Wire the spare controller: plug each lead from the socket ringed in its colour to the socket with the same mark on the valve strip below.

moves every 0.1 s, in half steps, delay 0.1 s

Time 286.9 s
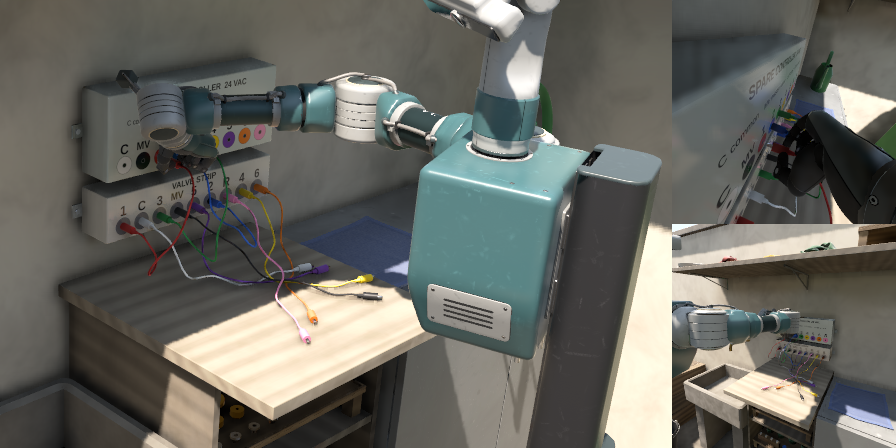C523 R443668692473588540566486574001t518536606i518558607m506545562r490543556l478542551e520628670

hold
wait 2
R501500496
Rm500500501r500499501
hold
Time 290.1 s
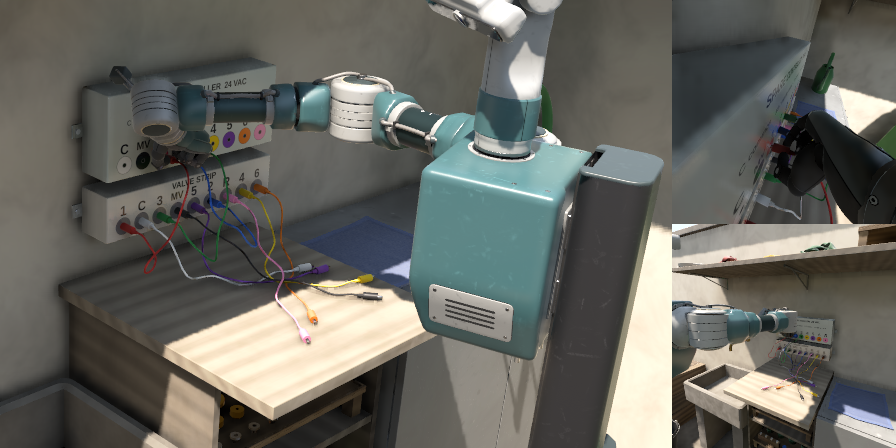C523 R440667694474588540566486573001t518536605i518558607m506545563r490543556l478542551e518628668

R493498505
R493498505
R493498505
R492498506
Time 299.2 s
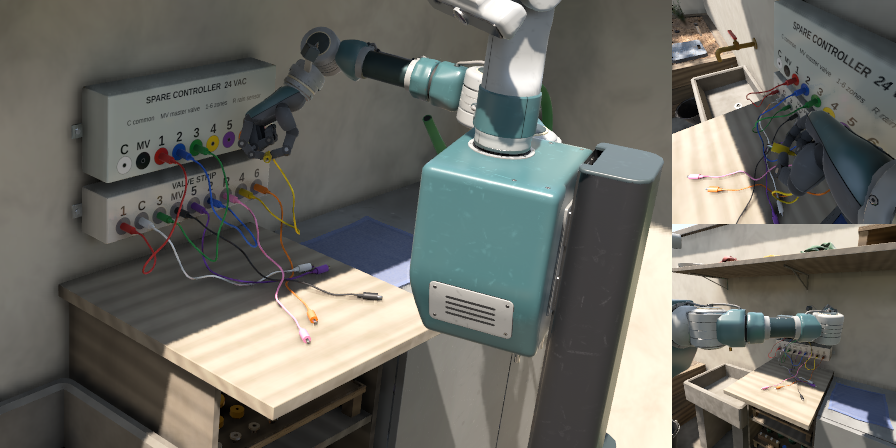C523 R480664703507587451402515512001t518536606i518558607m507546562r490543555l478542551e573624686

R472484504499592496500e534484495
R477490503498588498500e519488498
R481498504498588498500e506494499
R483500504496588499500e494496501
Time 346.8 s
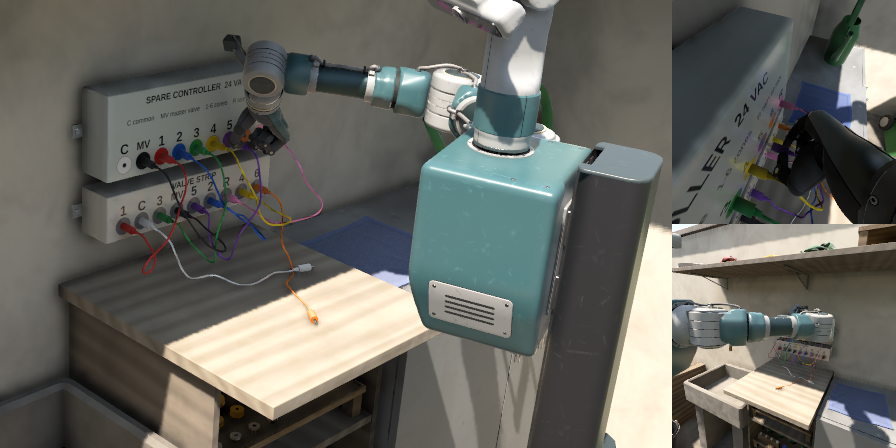C523 R468667721451586515564524573001t518536606i518558607m506546563r490543556l478542551e558626685

Re502462500
Rt500508496i501492495l501499501
hold
hold
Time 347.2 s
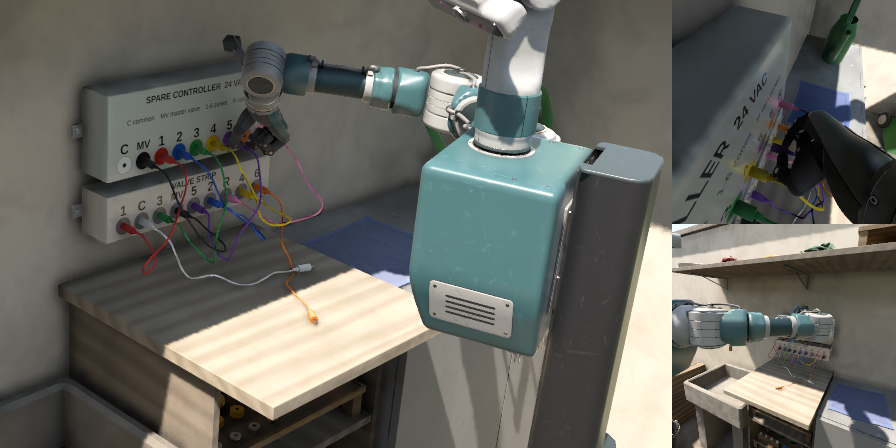C523 R469667722452586516566524572002t518536606i519558607m506546562r490544555l478542550e558626685

R501496496
hold
R500496498
hold
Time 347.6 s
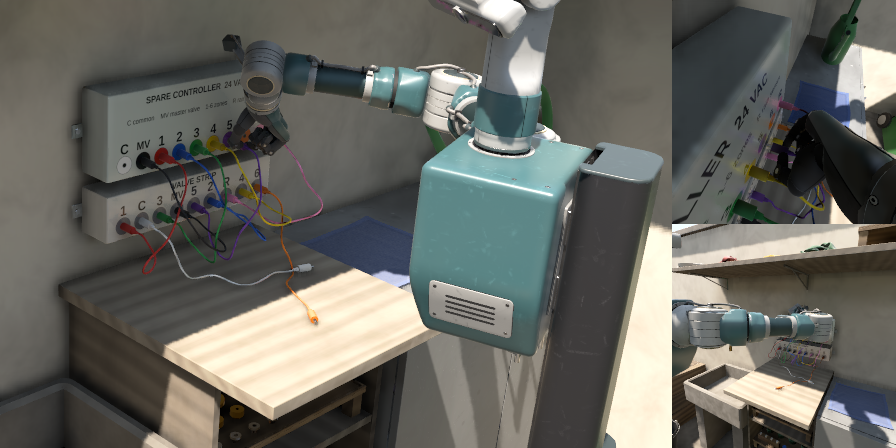C523 R469667722452586516565524572002t518536606i518558607m506546562r490544555l478542551e558626685

hold
hold
R500496498498498498500
R498494500495498495500
R496494501495498495500
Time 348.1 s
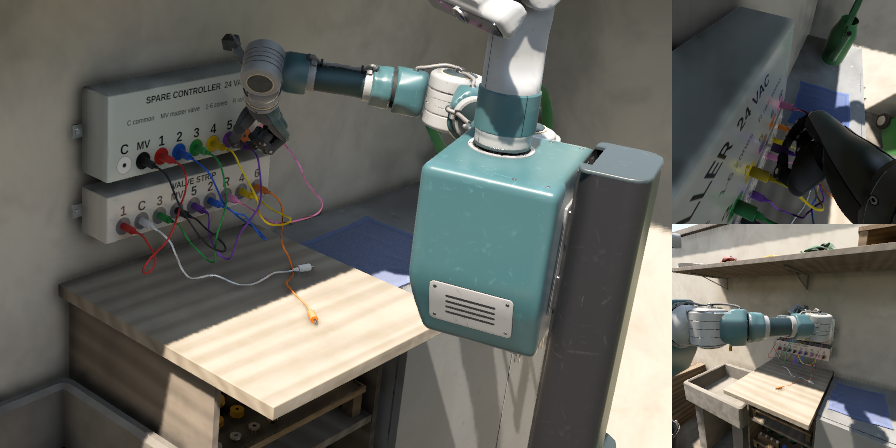C523 R469667722453587514565523572002t518536606i518558607m506546562r490544555l478542551e557626685

R493496503
R495498503
R496498501502500502500
R496498499503502503500
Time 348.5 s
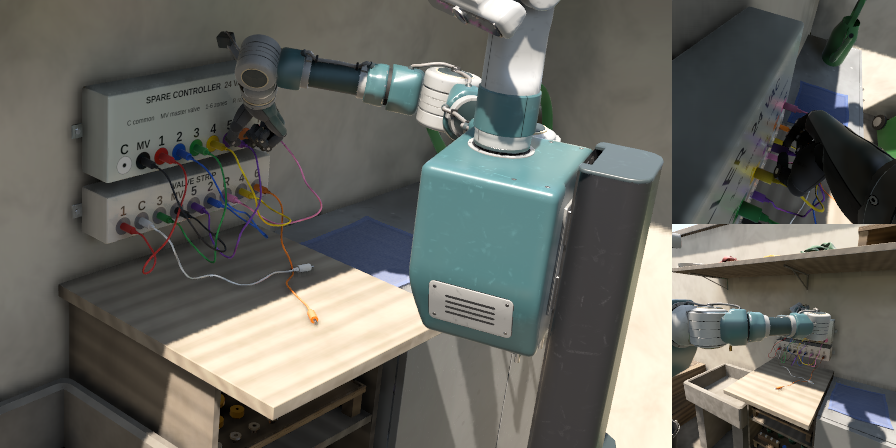C523 R467667723454588513565524572002t518536606i518558607m506546562r490544555l478542551e555626685

R496498499505502503500t502511495i502489494m500500501r500499500
R496498499t502513493i503487492
R496498501502500502500t502515492i503485491
R496498501502500502500t503517490i504484489
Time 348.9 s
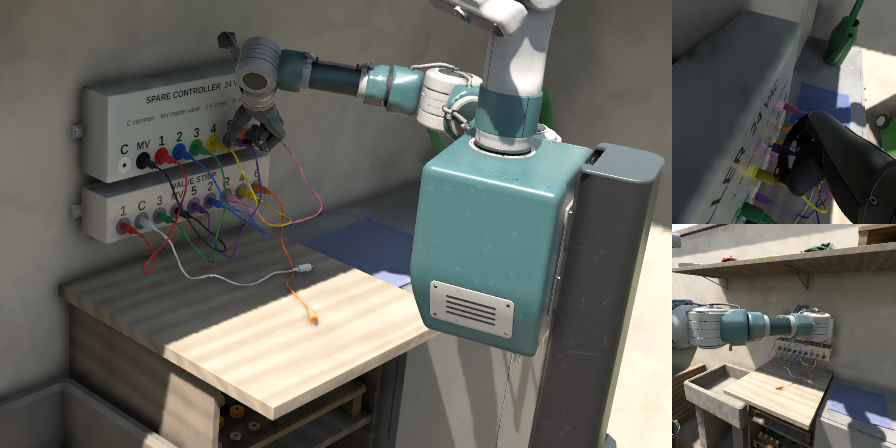C523 R467667723453587515565523572001t517536606i518558607m506546563r490543556l478542551e555626685

Rt503518489i504482488
R496498499t504519488i505481487
hold
hold
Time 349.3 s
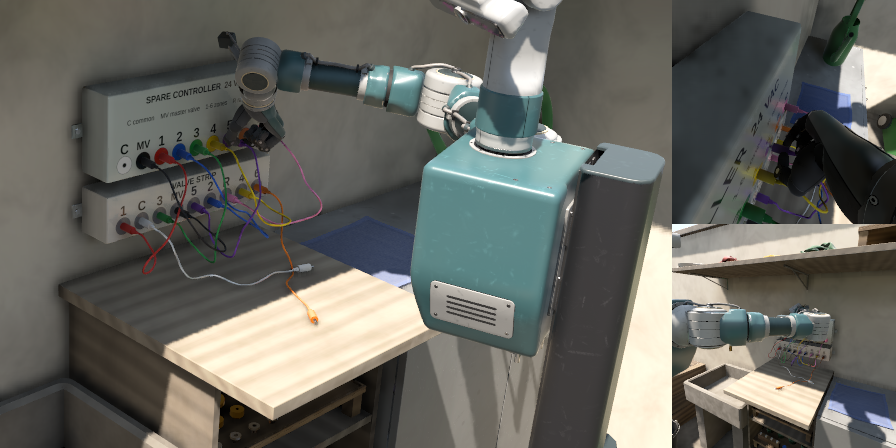C523 R467667723452586516565523572001t517536606i518558607m506546563r490543556l478542551e555626685

hold
R496498501t504520488i505480486
R493498503
R491498502
R489498504
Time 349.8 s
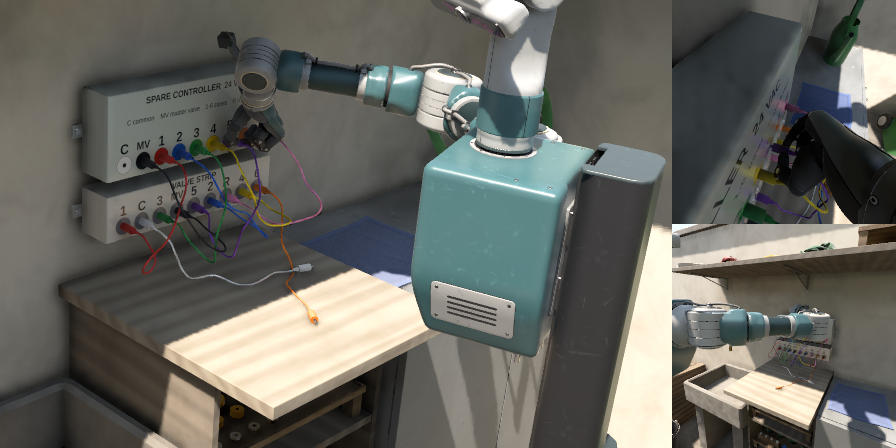C523 R466667724452586516565523572001t517536606i518558607m506546563r490543556l478542551e555626685

R488498506
R488498506
R487498505
R486498507
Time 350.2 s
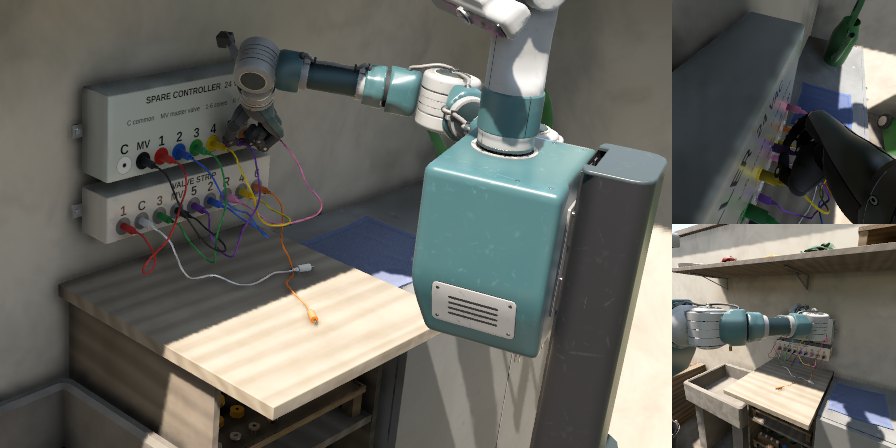C523 R466667724452586516565523572001t517536605i518559607m506546563r490543556l478542551e554626685

R488496506
R488496506t504520487i505481487
hold
hold
hold
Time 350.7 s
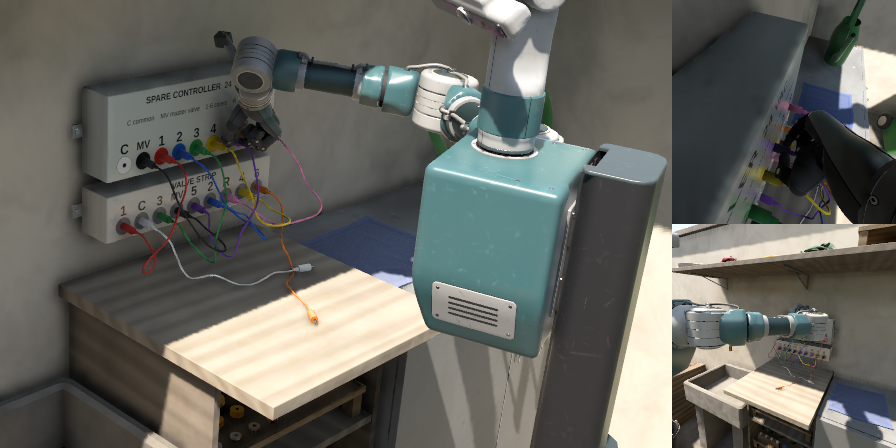C523 R465667725452587516566523572001t516537605i518559607m506546563r490543556l478542551e552626684

R493498503t502511494i502489494
R494498501t501500500i500499500
Rt500499500i500501500
R496498499t501498500i500501500
R501500494t500498500i500502500
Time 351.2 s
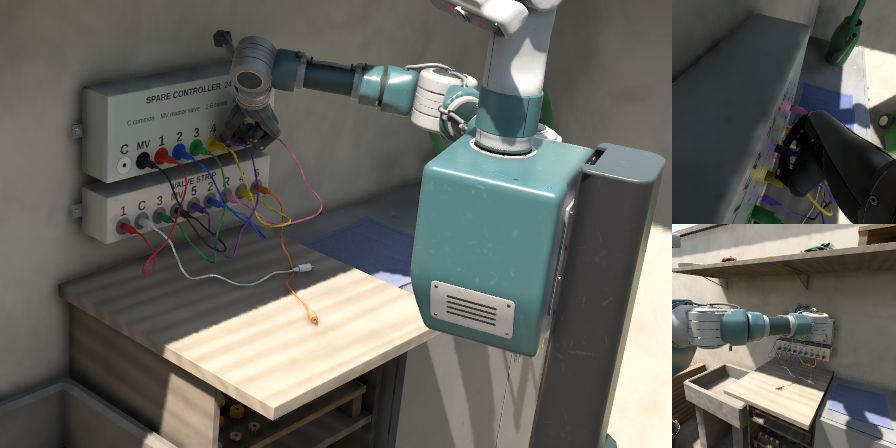C523 R464667725452586516565523572003t516535605i518560608m506546563r490543556l478542551e552626684

R509496488502500498500t500497502i500502500
R517488481506498493500t500496502i500503500
R527480473511496488500
R541472456512486484500t500497500i499502500m500499505r500499502l500499501
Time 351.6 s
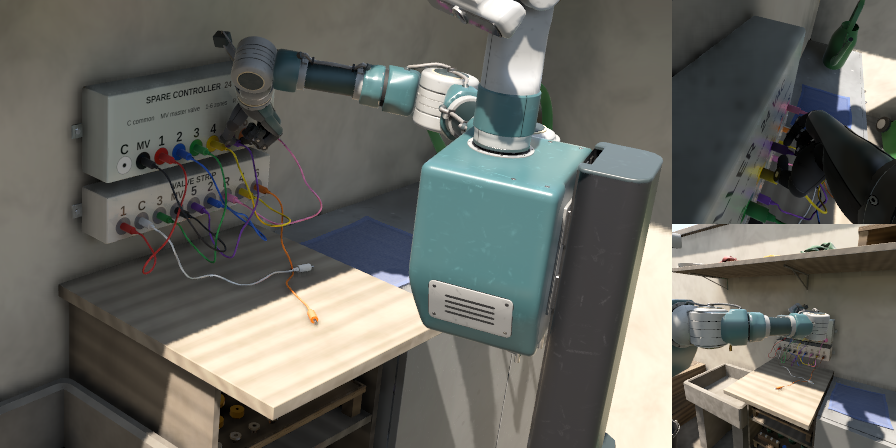C523 R466665723455587517565519573008t516532607i518563608m506546563r490543556l478542551e554626685

R553468436511476480500t501498499m500499506r500498506l501498505
R567472423508464475500m500500506r500499505l500499504e564484508
R575484414504454472500t501499500m500500505l500499503e574486507
R578508417498452471500m500499505r500498504l500500502e575496503
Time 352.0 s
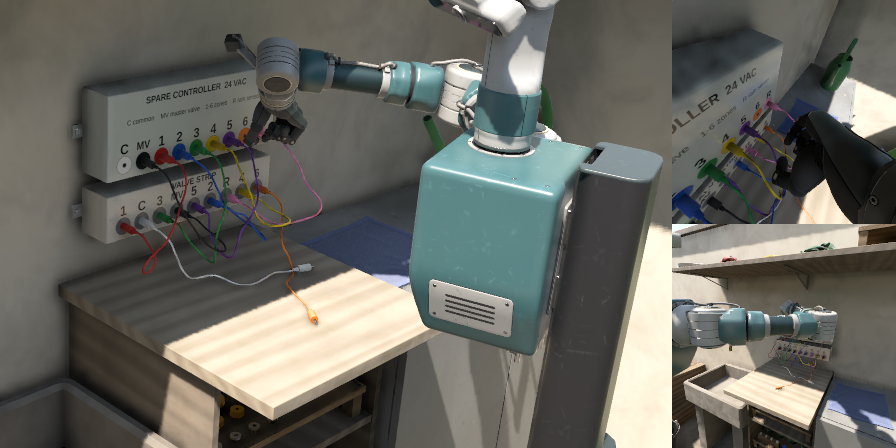C523 R479660710465592516550504586011t517529606i517565608m506545569r490541561l478540555e563623686

R580536426493454468500e572504500
R579558434490456463500r500499503l501500502e564506496
R578572438490456461500m500500501r500500502e559508495
R573582447494456464500l500500502e553512491
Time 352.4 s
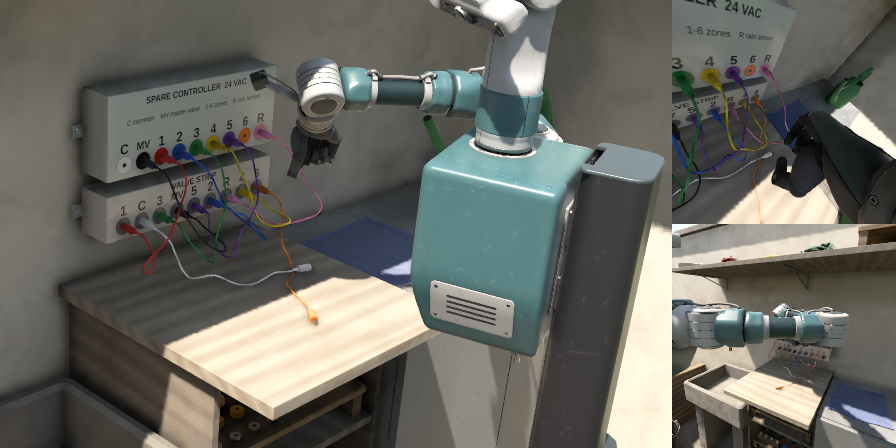C523 R496669694485599503519500598010t517529606i517565608m507544573r490540565l478539557e579623686

R566586464497454467500r500501501l500500502e551512491
R554596488500450471500e549508491
R541604511501448476500
R531606525502448480500
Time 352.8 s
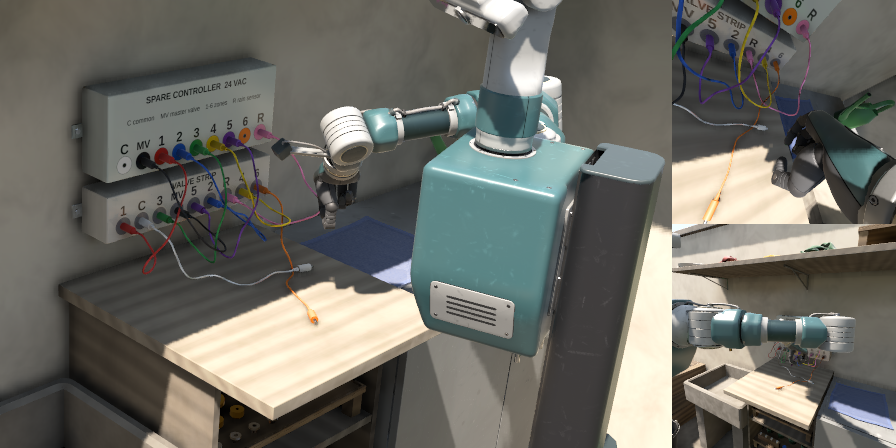C523 R510689689508600502484500599010t517529606i517565608m507544574r490540566l478539559e589625684

R521600533506450483500
R503576540505460489500
R486552544503472495500
R469532548502482500500
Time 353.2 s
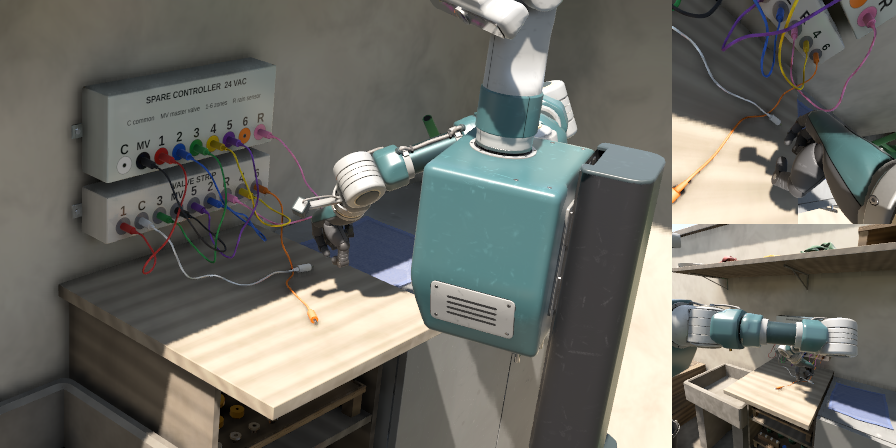C523 R513708698518598509453501588010t517529606i517565608m507544574r490540566l478539559e593628683

R460524548502488500500
R460516548502490500500
R464514543502490502500
R475508529500494502500
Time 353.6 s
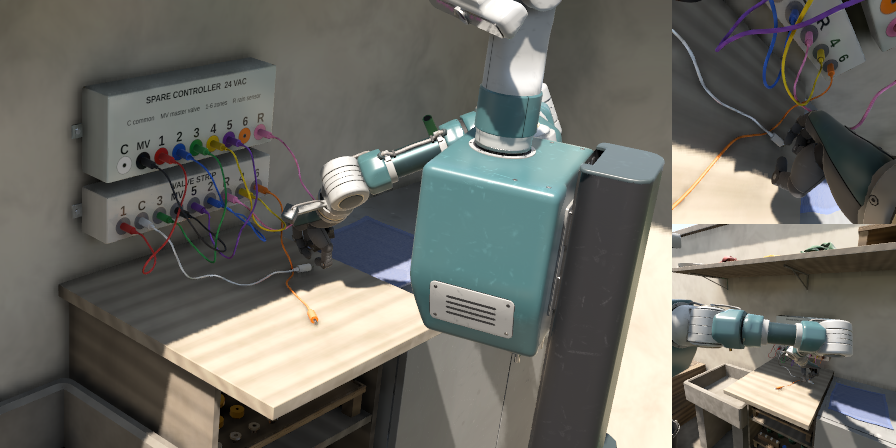C523 R505713709518598511444501583010t517529606i517565608m507544574r490540566l478539559e587630684

R486504515500496500500
R495500505
hold
hold
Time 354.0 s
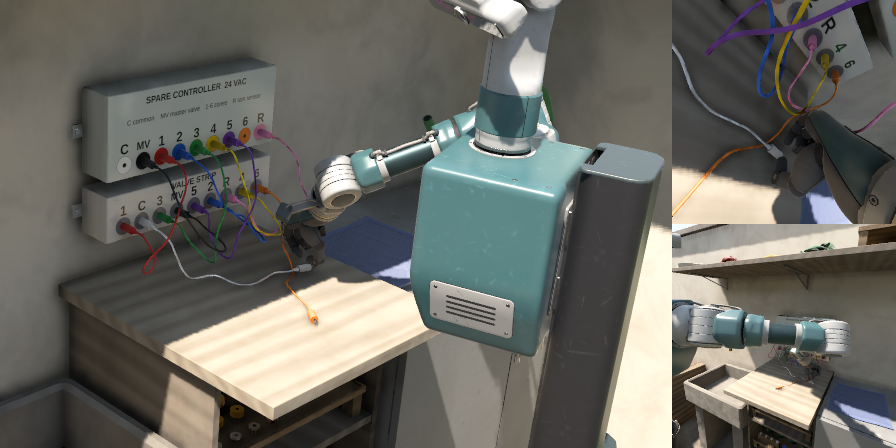C523 R502715712518598511442501581010t517529606i517565608m507544574r490540566l478539559e584631685

R502508498502498502500
R502516498502496502500
R502524498502496500500
R500524498t500502500i500498500
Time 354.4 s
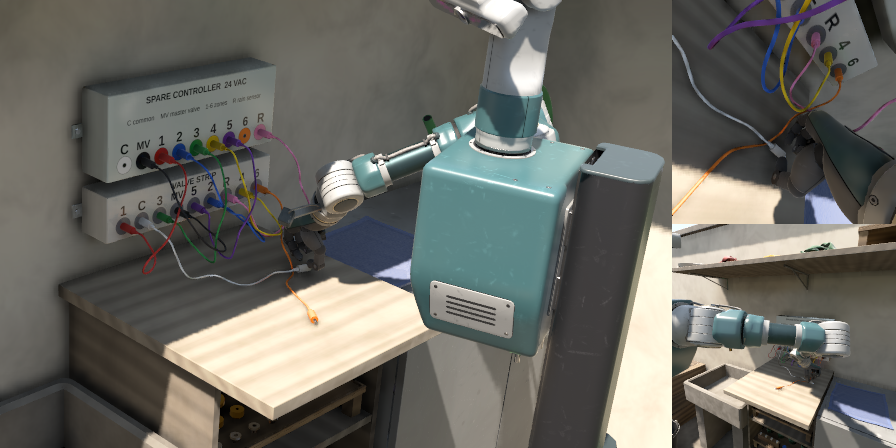C523 R502717712516598512441500580010t517529606i517565608m507544574r490540566l478539559e585631685

R498520498t500502499i500497499
R501512496t500501500i500499500
R501504496t500501500i500498500
R501504496t501503499i501497499m500500498r500500498l501500498
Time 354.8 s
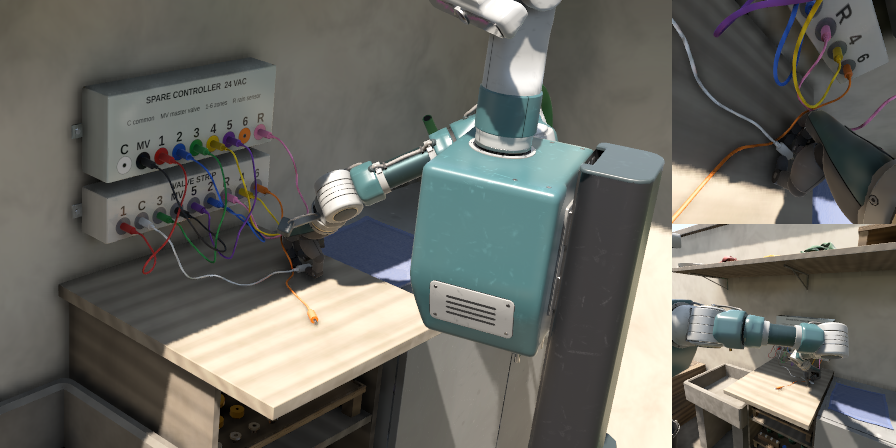C523 R502721713516598513440499580008t517531606i518563607m507544574r490540566l478539559e583633685

Rm500500497r500500497
Rt501505498i501495499m500500497r500500497l501500497
Rt500504499m500500497r500500497
Rt500504499m500500497r500500497l501500498
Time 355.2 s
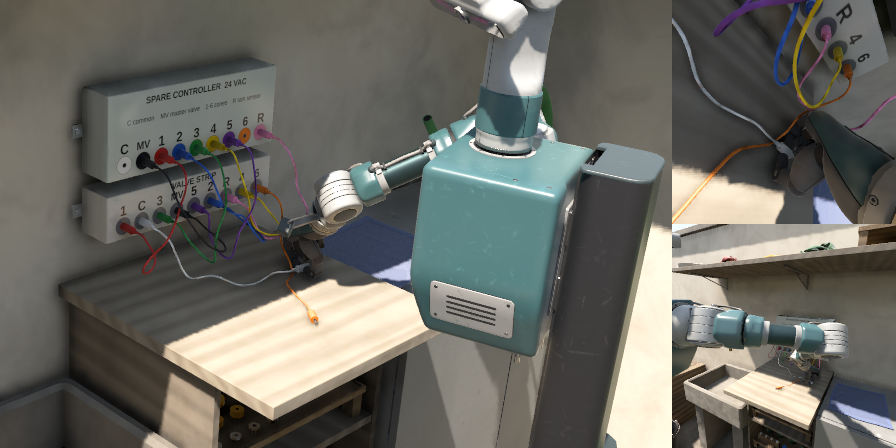C523 R502721713516598513440499580003t518534605i519560606m507544571r490540563l479540557e583633685

Ri500496499m500500497r500500497l500500498
Rt500504499m500500497r500500497l500500498
Rm500500497l500500498
Ri501495499m500500497r500501497l500501498
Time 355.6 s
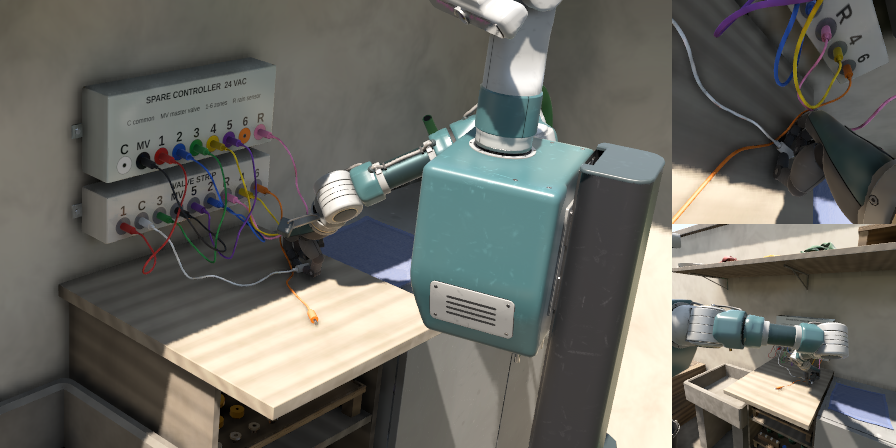C523 R502721713516598513440499580002t518535605i518560606m507544567r490540560l479540554e583633685

Rm500500497l500501498
Rm500501498
Rr499501499l500501499
Rt501506497i501494498
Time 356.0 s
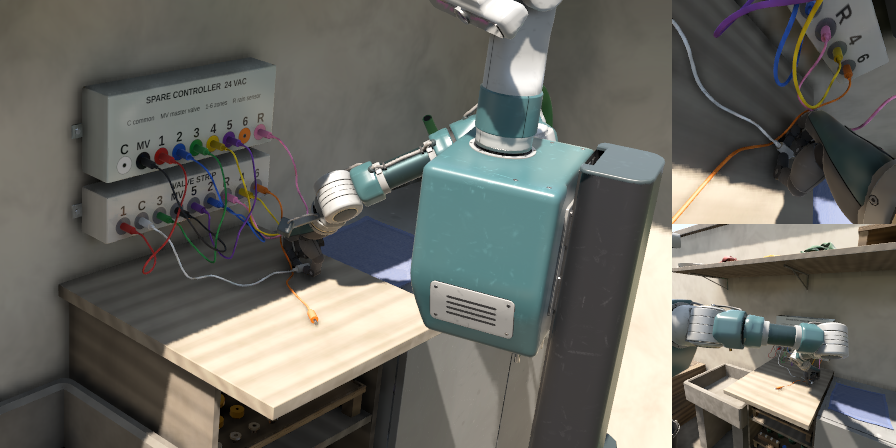C523 R502721713516598513440499580002t518535605i519559606m507544563r490541557l478541552e583633685

R506498493t501509496i501491497r500501499
R509490488r500502499
R518476473500508500500t501509496i502490496
R524466456500520500500t500507498i501493497m500501499
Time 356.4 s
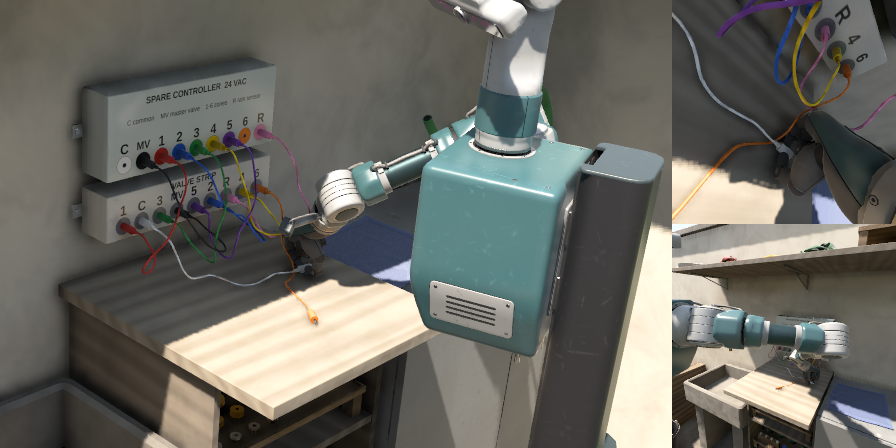C523 R503720711516598513441499580001t518536605i518559607m507545563r490543556l478541551e584633685

R529466435500534500500t500504499i501496498e502490500
R529474418500546500500t501505498i501494498
R521478408500548498500t501507497i501493497
R512482402498546498500t501508496i501492496
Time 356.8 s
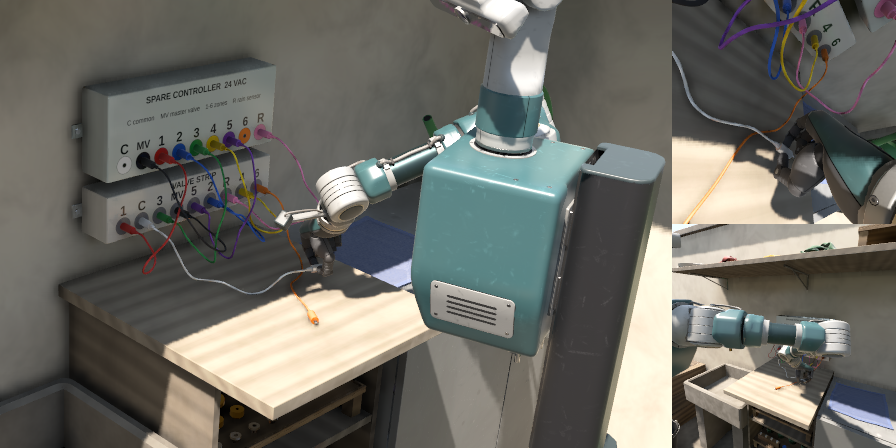C523 R509713697518598508464499593002t518535606i518559608m507546562r490543556l478541551e585631685

R504484400498546498500t501509495i502491495
R498484401500544498500t501510495i502490495
R494490400500542498500t501511495i502490494e420524498
R489496401500542498500e413528493
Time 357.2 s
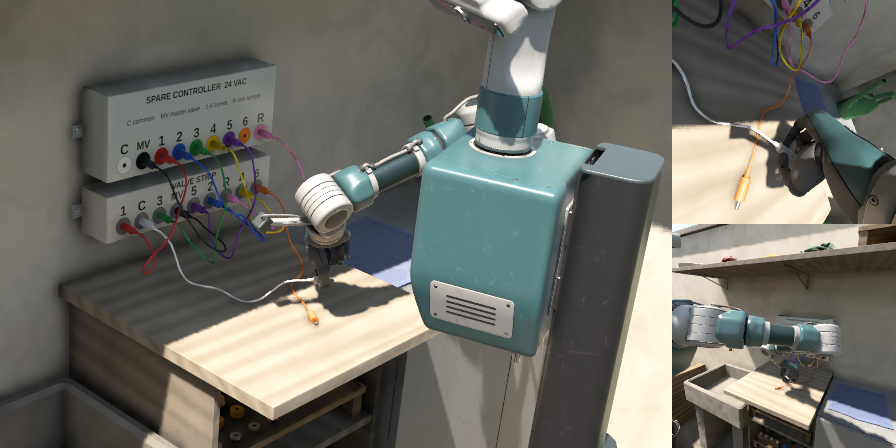C523 R509710676520598502496499600002t517536606i518558608m507546562r490543556l478541551e573635685

R483506404500540498500e409534486
R476516404498538498500e402526480
R474524406498536500500t501509496i502491495e399508477
R474524414500532500500t501508496i501492496e401494474
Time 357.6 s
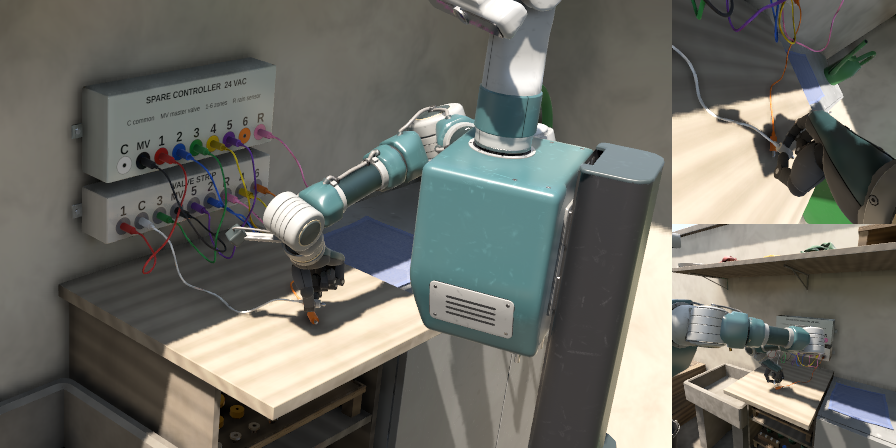C523 R505712656520598496524499597001t517536606i518558608m507546562r490543556l478541551e554641683

R482526436500524500500t501509496e424494475
R491528459500516500500t501507496i501493496e451498481
R498524481t500502499i500497499e476502488
R499518494498502500500t500499500i500501500
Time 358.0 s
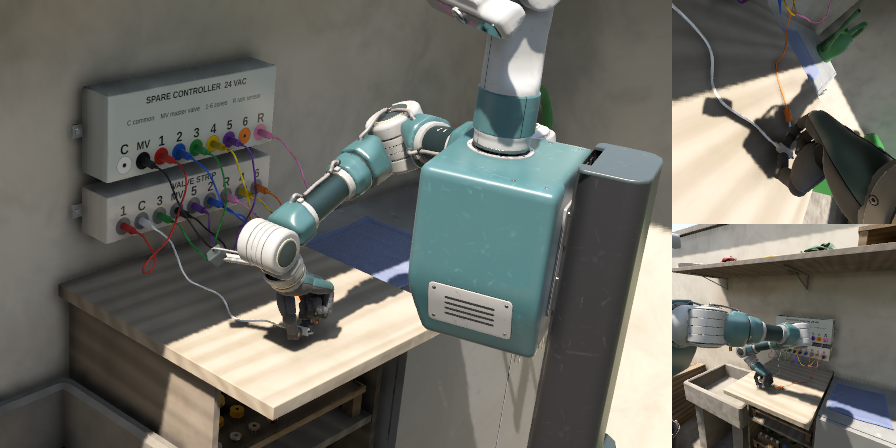C523 R502718644519598493539499592002t517536606i518558608m507546562r490543556l478541551e537641677

R500510498t500499500
Rt500498500i500502499
R500496498t500498500i500502499
R500488498t500495502i500504500
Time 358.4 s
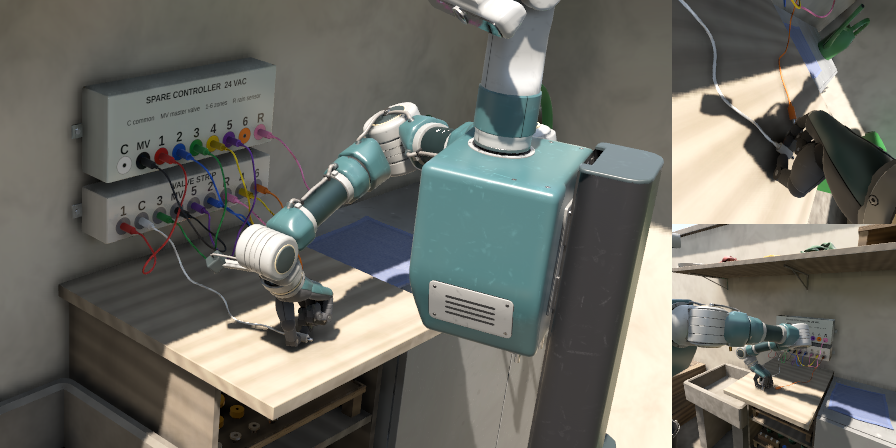C523 R502720644519598492540500592005t517533606i518561608m507546562r490543556l478541551e536641677

R500474498t500497500m500499503r500499502l500499502e499474506
R500462498m500498507r500498505l500499504e493460505
R501464496t500499499i499501500m500498507r500499504l500499503e495462505
R503474497m500499507r500497504l501498503e497472503
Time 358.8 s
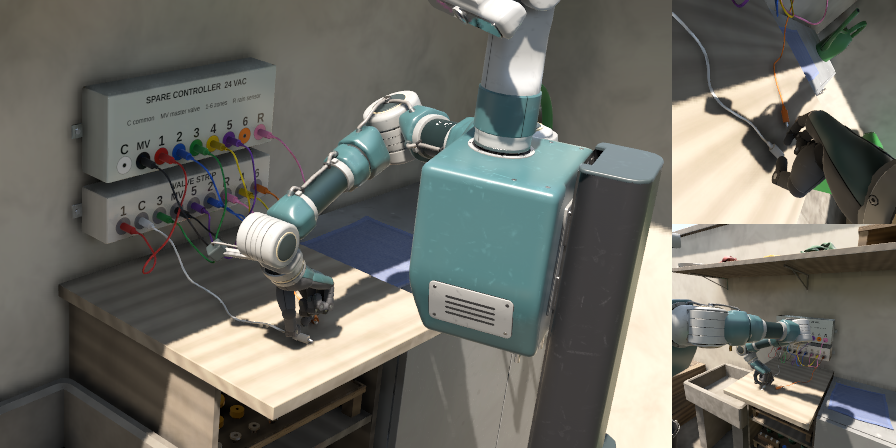C523 R501714644519598492539500592009t517530606i518564608m507544567r490542560l478540554e535637677

R502486498m500500505r500498504l501498503
hold
R500498498r500500502
Rm500500501r500500502l500500502
R501500496502498500500
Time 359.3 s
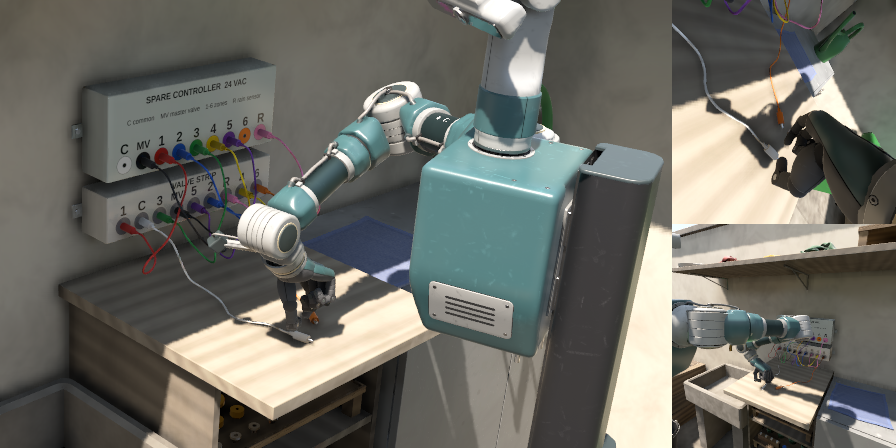C523 R502712644519598492539500592010t517529606i517565608m507543573r490540564l479538558e535633678

R498500498502490500500
R495500497502478502500r500501501l500501501
R486500497500454508500
R480500498501430513500e509480506
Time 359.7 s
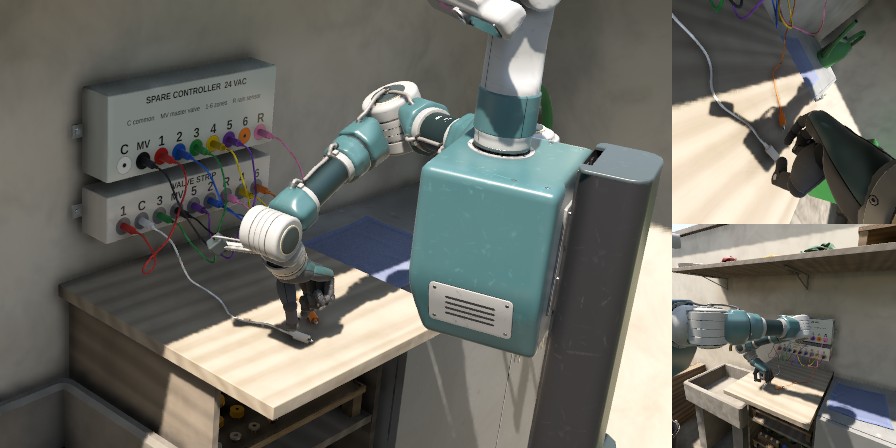C523 R501712644519598494532499595010t517529606i517565608m507543574r490540566l478538559e534633678

R477498495501414515500e520472513
R472496489496406518500e539468519
R470492487492404519500e564474525
R469488483490404518500e595486534
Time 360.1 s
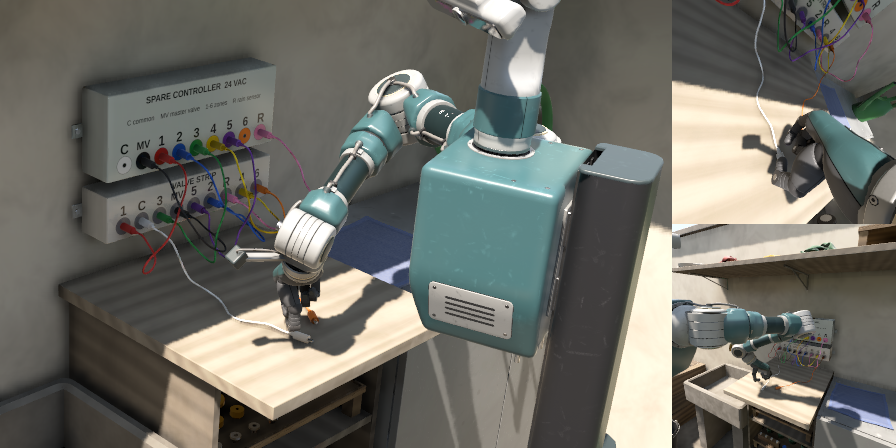C523 R495712643509600503473500596010t517529606i517565608m507543574r490540566l478539560e538628680

R468486478485404519500e622504532
R468482478482404518500e628496525
R474480480478402514500e622494513
R478480481477408511500
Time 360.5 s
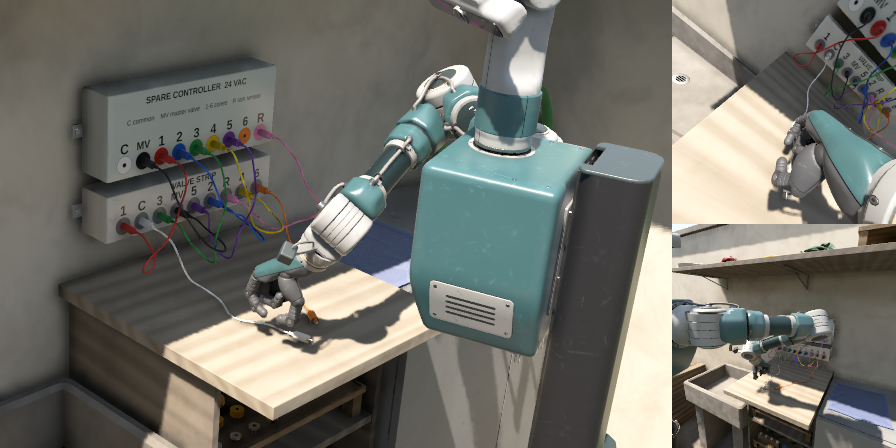C523 R488709640498600495417501555010t517529606i517565608m507543574r490540566l478539560e559626686

R484484488479432510500
R491490496487458505500
R497494497489470502500
R499496496490472500500
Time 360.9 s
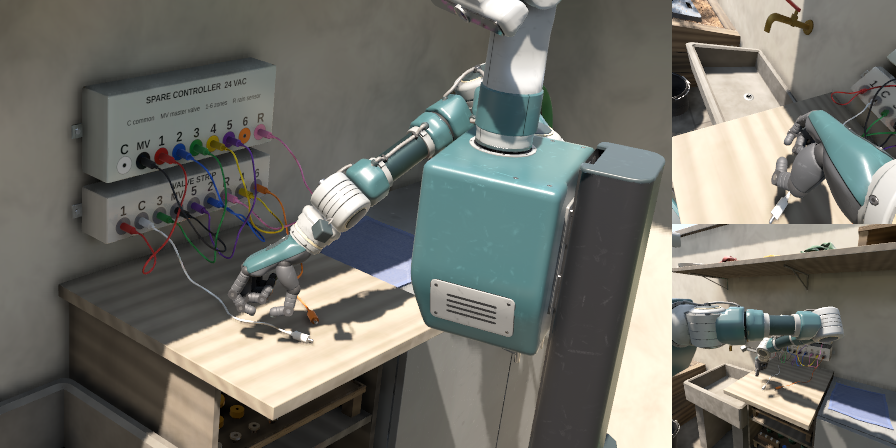C523 R485706637499598482400500506010t517529606i517565608m507543574r490540566l478539560e571622686

R501496496490472500500
R500496498492472500500
R500498500494474501500
R500500502494476501500e484478498
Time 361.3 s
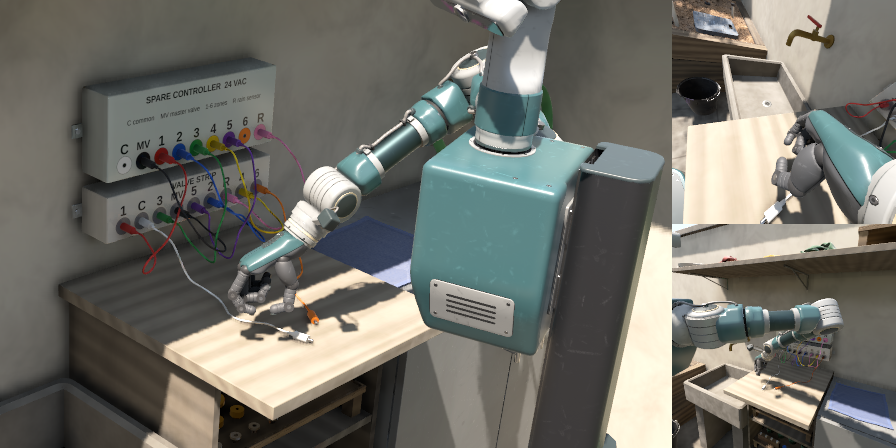C523 R485706636504597475401501485010t517529606i517565608m507543574r490540566l478539560e569616686

R503500503494478499500
R506500501495476497500
R508500500495474497500
R508500500494476499500
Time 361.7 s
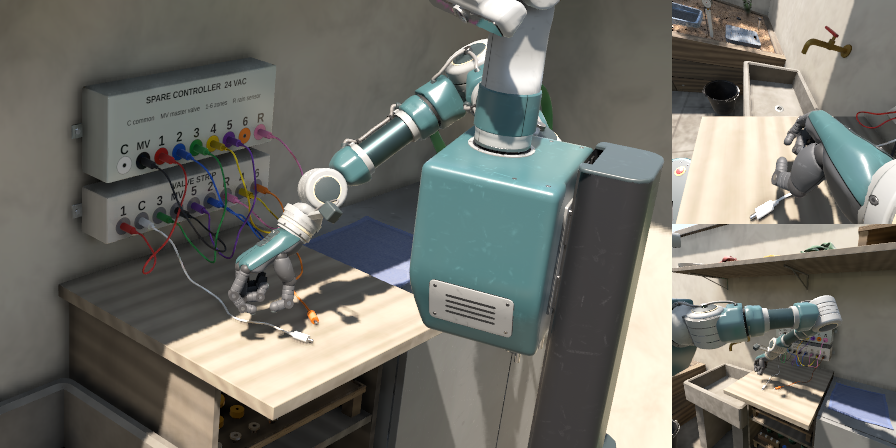C523 R485706638510596472405501468010t517529606i517565608m507543574r490540566l478539560e567616686

R508502502494476499500e512540503
R507502504494476499500
R512504509493468496500
R525514524490444490500
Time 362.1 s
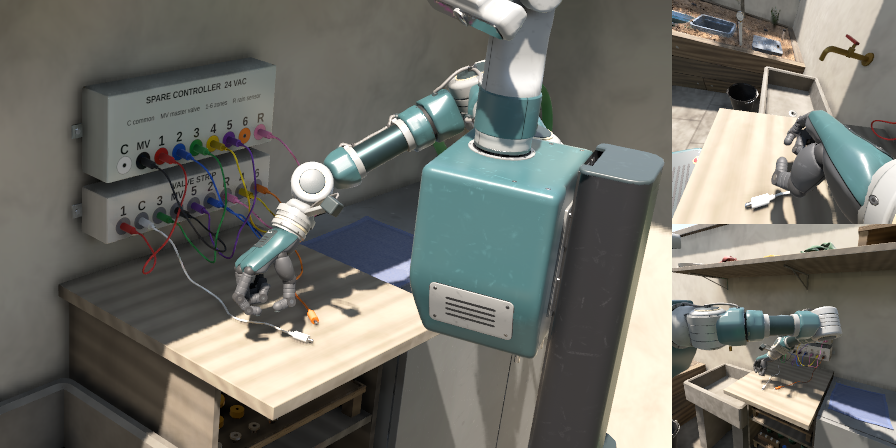C523 R487706639517594470412500452010t517529606i517565608m507543574r490540566l478539560e569623686

R535528535487428487500e446546494
R532534532486438489500e446540492
R526534522492456492500
R516526512
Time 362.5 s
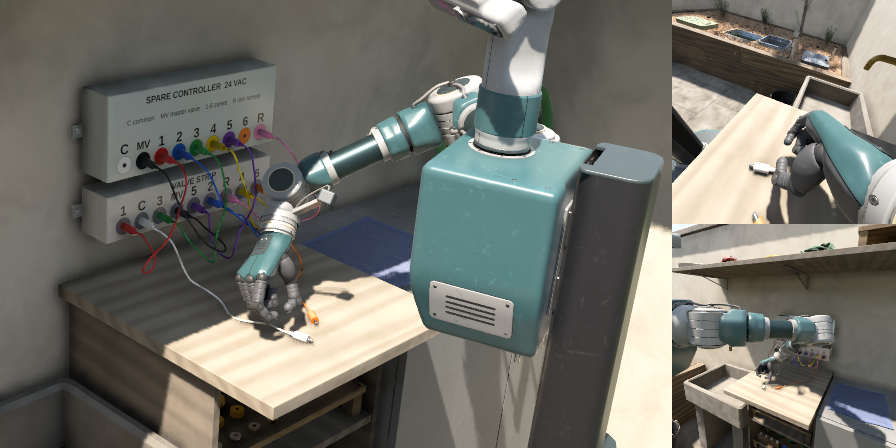C523 R494711645536589473440500420010t517529606i517565608m507543574r490540566l478539560e560631685

R508516502500492498500
hold
hold
hold
